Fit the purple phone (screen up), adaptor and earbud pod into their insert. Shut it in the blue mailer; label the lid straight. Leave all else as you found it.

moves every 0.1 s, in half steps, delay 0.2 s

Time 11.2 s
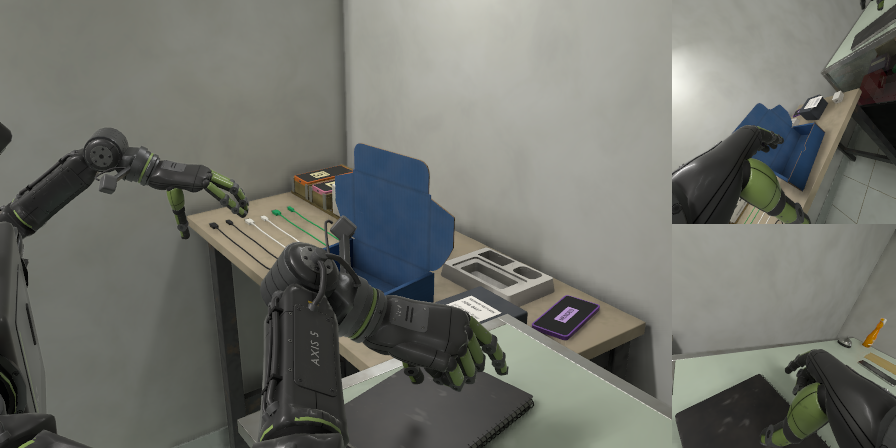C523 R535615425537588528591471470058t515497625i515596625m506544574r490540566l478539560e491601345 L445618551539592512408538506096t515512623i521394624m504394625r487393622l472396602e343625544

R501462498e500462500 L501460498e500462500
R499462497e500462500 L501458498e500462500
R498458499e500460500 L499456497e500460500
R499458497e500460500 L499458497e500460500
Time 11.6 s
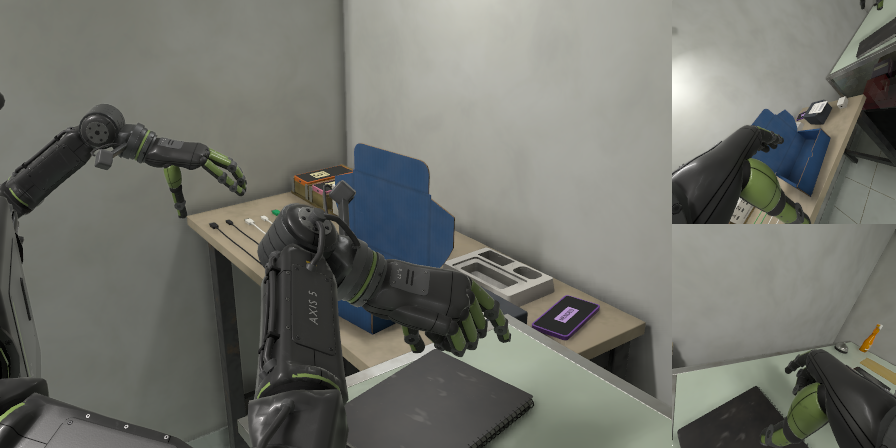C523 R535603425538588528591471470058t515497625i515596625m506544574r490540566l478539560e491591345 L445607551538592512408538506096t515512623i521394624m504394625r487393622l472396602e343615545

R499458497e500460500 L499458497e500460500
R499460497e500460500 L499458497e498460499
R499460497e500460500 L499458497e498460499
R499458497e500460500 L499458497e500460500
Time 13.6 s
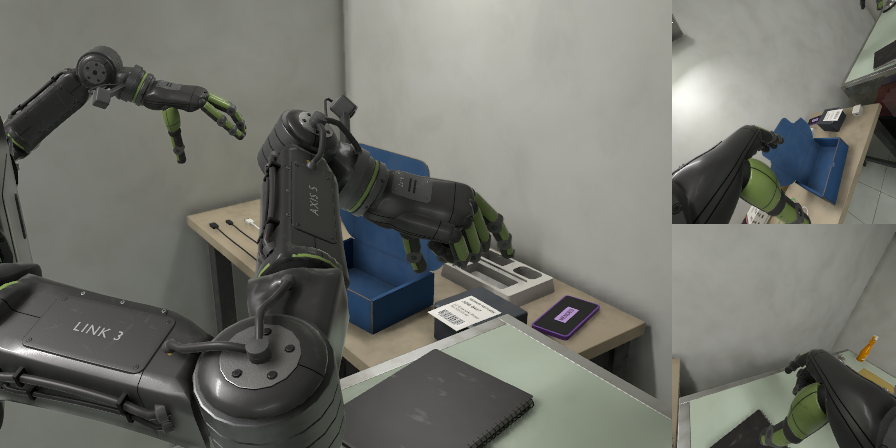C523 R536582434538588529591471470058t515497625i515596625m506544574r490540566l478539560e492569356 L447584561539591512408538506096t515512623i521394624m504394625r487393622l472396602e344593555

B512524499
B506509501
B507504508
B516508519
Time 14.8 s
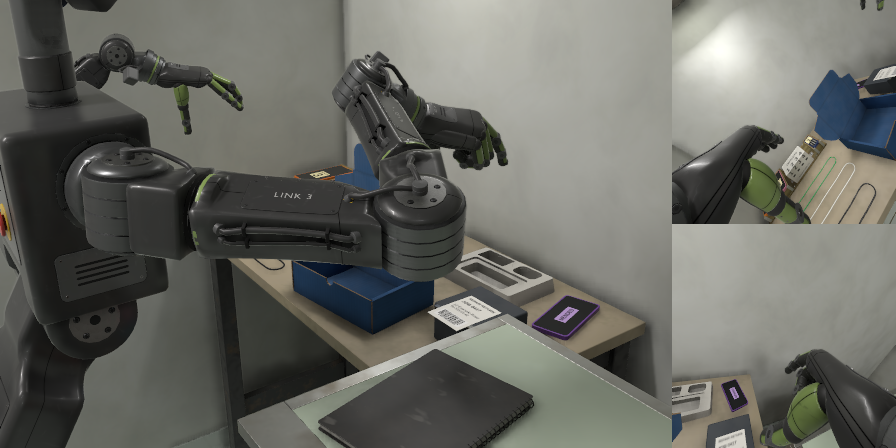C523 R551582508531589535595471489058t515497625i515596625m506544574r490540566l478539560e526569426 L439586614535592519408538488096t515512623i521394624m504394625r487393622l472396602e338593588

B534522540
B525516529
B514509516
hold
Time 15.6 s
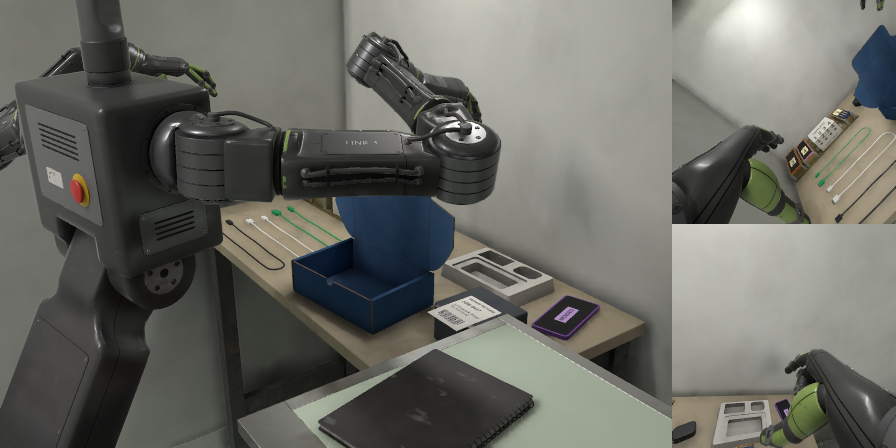C523 R553582564524588540595471508058t515497625i515596625m506544574r490540566l478539560e543569471 L421585645531592525413538470096t515512623i521394624m504394625r487393622l472396602e329593598

hold
hold
hold
hold
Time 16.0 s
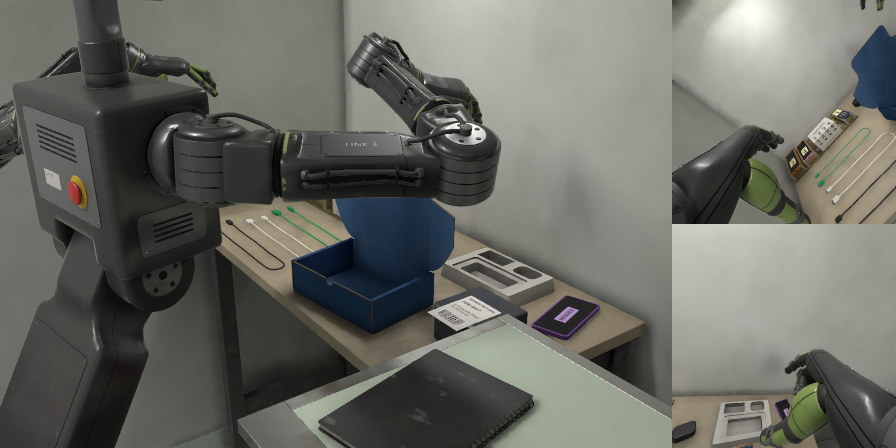C523 R553582563524588540595471508058t515497625i515596625m506544574r490540566l478539560e543569472 L421585645531592525413538470096t515512623i521394624m504394625r487393622l472396602e329593599

hold
R513508490
R527518481
R543536470500506500500
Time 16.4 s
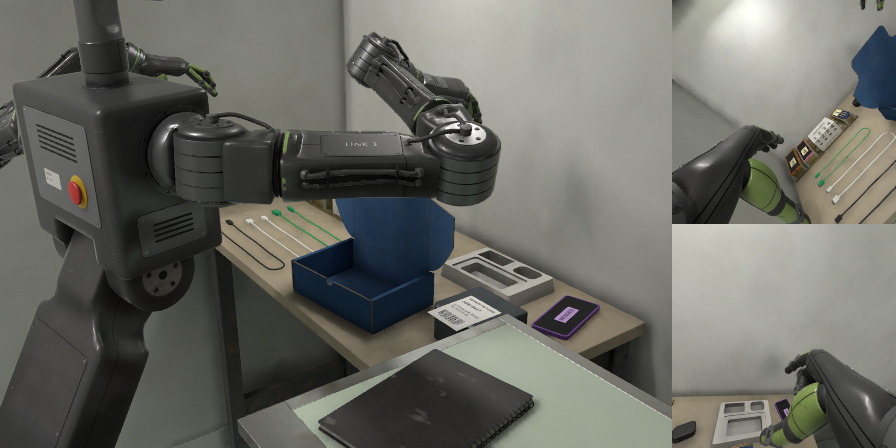C523 R553582563524588540595471508058t515497625i515596625m506544574r490540566l478539560e543569472 L421585645531592526413538470096t515512623i521394624m504394625r487393622l472396602e329593599

R555550462499514502500
R560562464499522502500
R560570470499528502500
R558576474498534504500e498522504
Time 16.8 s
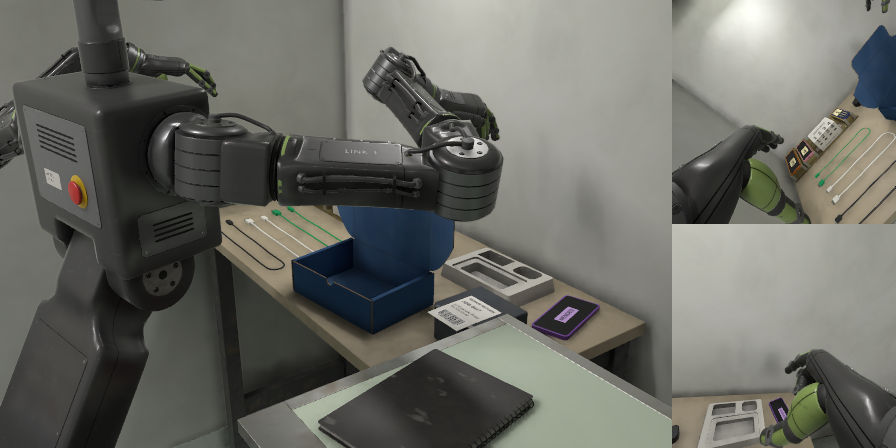C523 R560588559525589539596471505058t515497625i515596625m506544574r490540566l478539560e542572465 L421585645531592526413538470096t515512623i521394624m504394625r487393622l472396602e329593599

R557576478500536504500
R556576480502536505500
R553578481504534506500
R555580481506532507500
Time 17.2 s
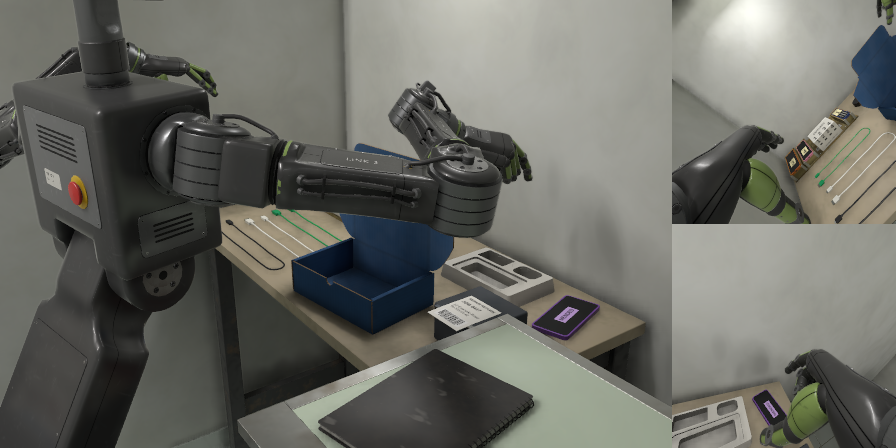C523 R575605552531590532595474480058t515497625i515596625m506544574r490540566l478539560e541578465 L421585645531592526413538470096t515512623i521394624m504394625r487393622l472396602e329593599

R554580483509530510500
R554580483511530511500e494526521
R552580483511526511500e494524521
R552580484510524513500e491528522
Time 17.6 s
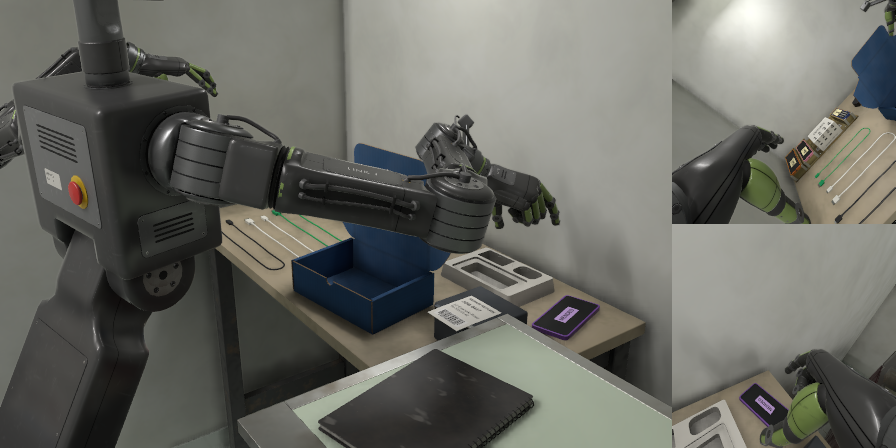C523 R586621549533590528589480459058t515497625i515596625m506544574r490540566l478539560e540586470 L421585645531592526413538470096t515512623i521394624m504394625r487393622l472396602e329593599

R552582484512522513500e491528527
R548580487511518511500
R542574487508516507500
R532558489505510504500
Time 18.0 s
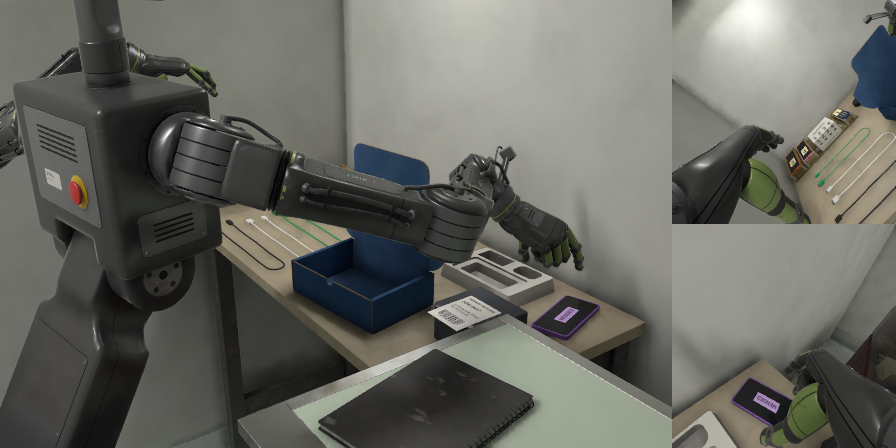C523 R599642546529591529580494440058t515497625i515596625m506544574r490540566l478539560e539591475 L421585645531592526413538470096t515512623i521394624m504394625r487393622l472396602e329593599

R520540493
R510518496500500500500
hold
hold
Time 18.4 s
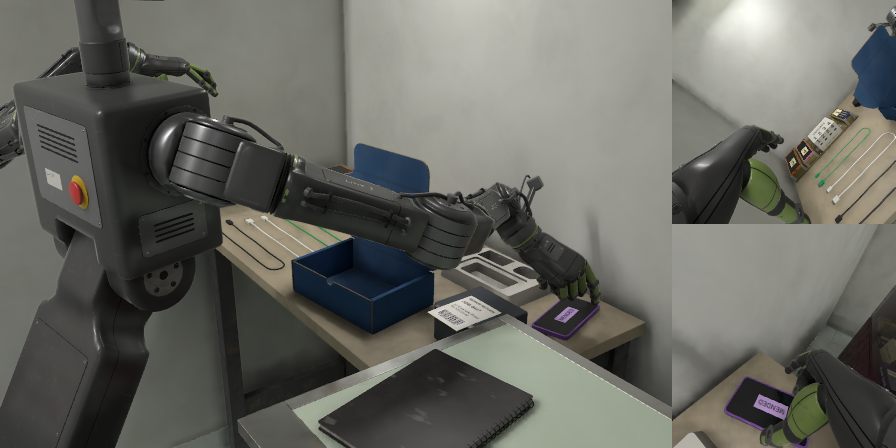C523 R606655544527591530575500434058t515497625i515596625m506544574r490540566l478539560e536596481 L421585645531592526413538470096t515512623i521394624m504394625r487393622l472396602e329593599

hold
R498512504
R496526509
R495530511
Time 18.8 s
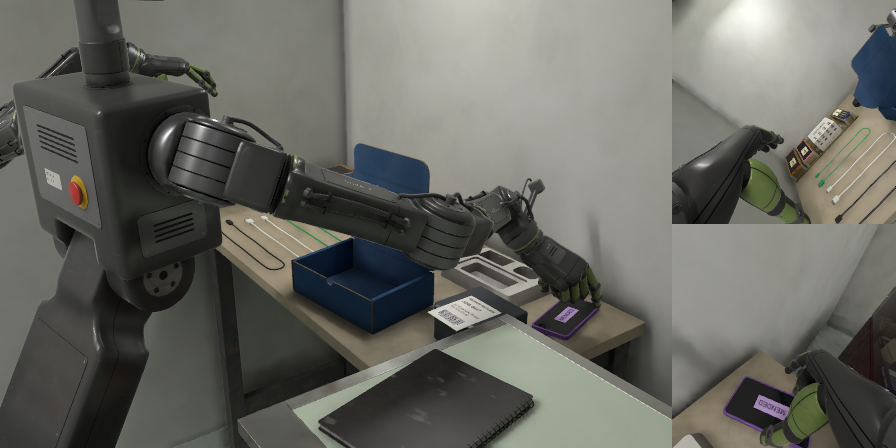C523 R607656544527591530575500434058t515497625i515596625m506544574r490540566l478539560e536596481 L421585645531592526413538470096t515512623i521394624m504394625r487393622l472396602e329593599

R497526507
R498522504503500499500
R500518500
R501510498
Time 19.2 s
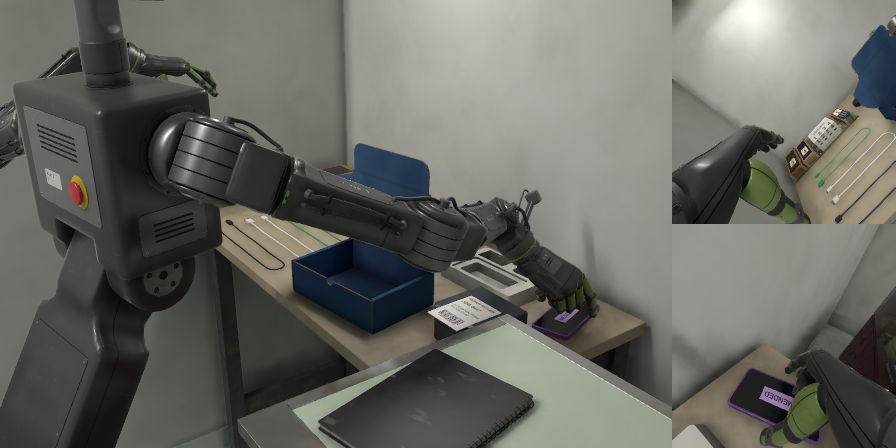C523 R606663547527591530575500434058t515497625i515596625m506544574r490540566l478539560e534599485 L421585645531592526413538470096t515512623i521394624m504394625r487393622l472396602e329593599

R501502498
hold
hold
hold
hold
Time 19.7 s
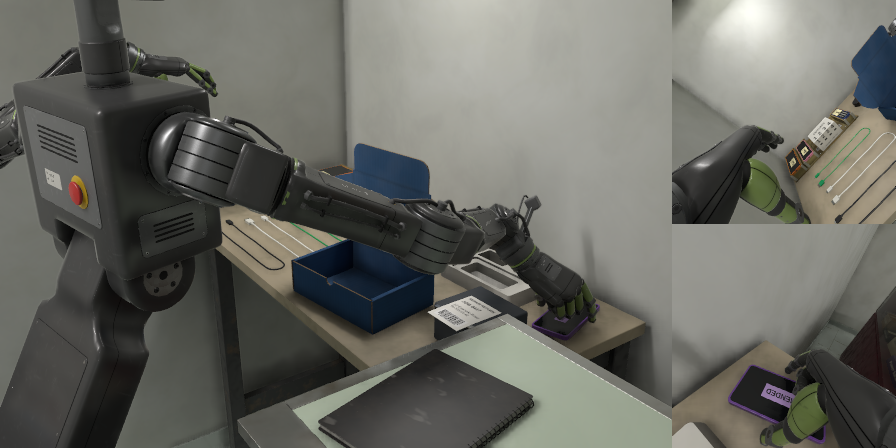C523 R606665547528591531575500434058t515497625i515596625m506544574r490540566l478539560e533600487 L421585645531592526413538470096t515512623i521394624m504394625r487393622l472396602e329593599

R499502497
R499506497
R499506497
R501506498
R501506498
R499506497
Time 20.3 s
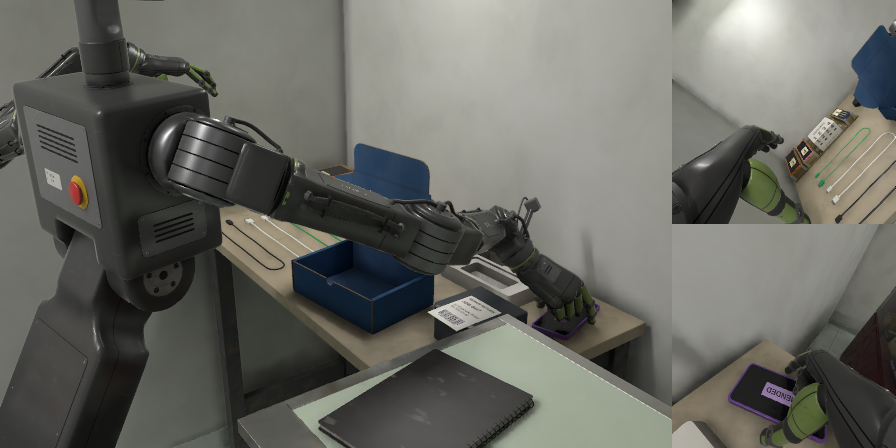C523 R606666547528591531575500434058t515497625i515596625m506544574r490540566l478539560e533601487 L421585645531592526413538470096t515512623i521394624m504394625r487393622l472396602e329593599

R499498497
Rt499500500
hold
hold
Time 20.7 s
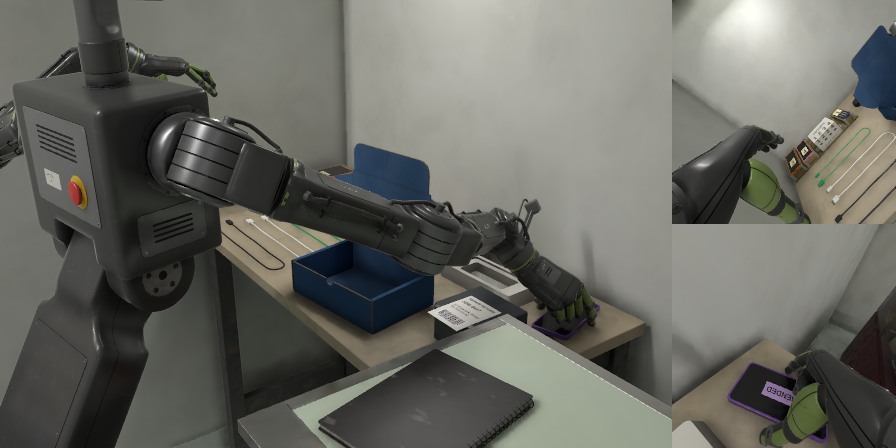C523 R606667547527591532575500434058t516497625i515596625m506544574r490540566l478539560e533601487 L421585645531592526413538470096t515512623i521394624m504394625r487393622l472396602e329593599

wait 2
Rt500507500i500490501
R498496499t500512500i500485501
hold
Rt500503500i499500500
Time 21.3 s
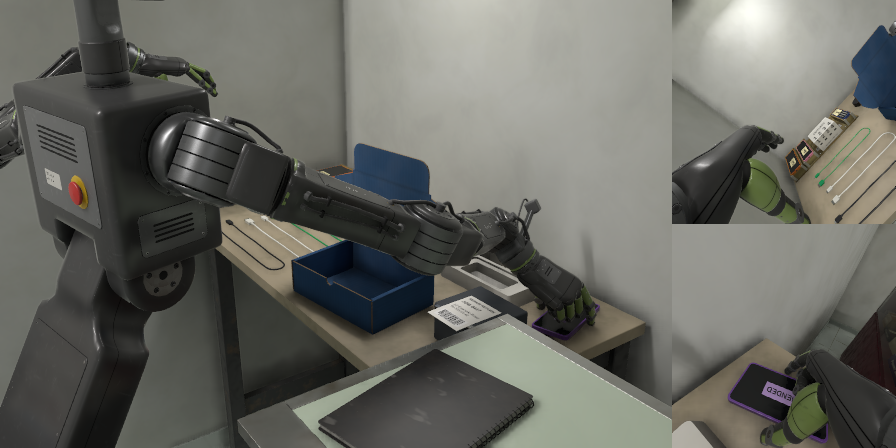C523 R606667547527591531575500434053t515499625i515592625m506544574r490540566l478539560e533601487 L421585645531592526413538470096t515512623i521394624m504394625r487393622l472396602e329593599

Rt500505500i500495500m500500499r500500498l501500499
Rt501513501i501487500m500500497r500500497l501500497
Rt501519500i502480499
Rm500500497r500500497l501500497
Rt500521499i501479498m500500497r500500497l501500497
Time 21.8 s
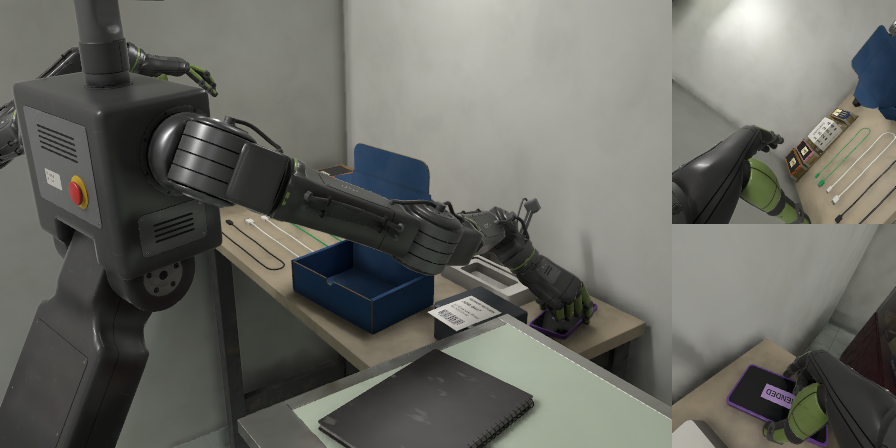C523 R606666547528591531575500434045t515505625i515587626m506544573r490540565l479539559e533601487 L421585645531592526413538470096t515512623i521394624m504394625r487393622l472396602e329593599

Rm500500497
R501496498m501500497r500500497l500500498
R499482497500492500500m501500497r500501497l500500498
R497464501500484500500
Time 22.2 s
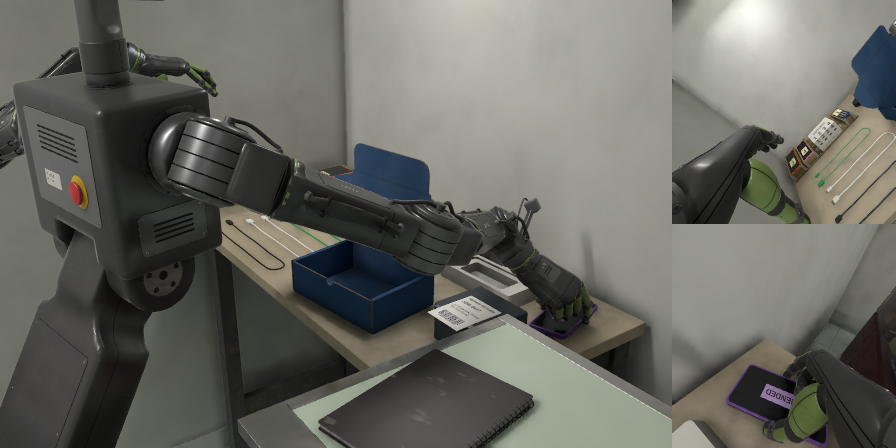C523 R606666547527591531575500434044t515505625i515586626m506544569r490540561l479539555e533601487 L421585645531592526413538470096t515512623i521394624m504394625r487393622l472396602e329593599

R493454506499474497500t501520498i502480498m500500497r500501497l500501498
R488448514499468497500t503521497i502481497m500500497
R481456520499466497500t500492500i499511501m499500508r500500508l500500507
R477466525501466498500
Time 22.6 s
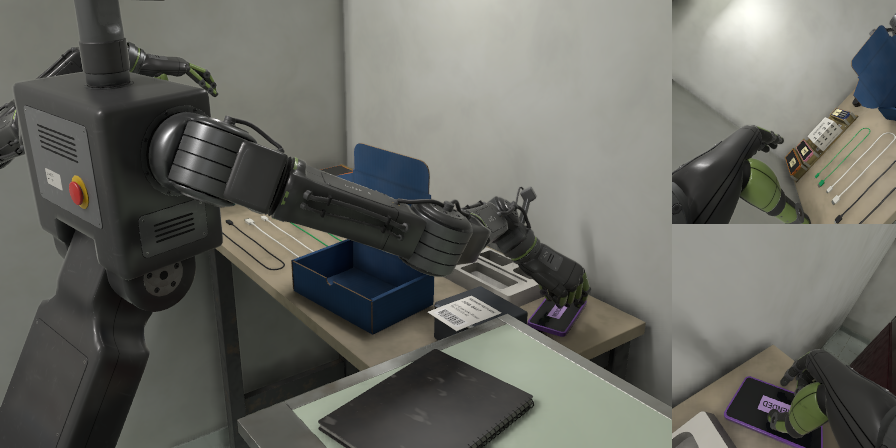C523 R605659549524591534584499445017t516524624i516567624m507544565r490541558l479540553e535599482 L421585645531592526413538470096t515512623i521394624m504394625r487393622l472396602e329593599

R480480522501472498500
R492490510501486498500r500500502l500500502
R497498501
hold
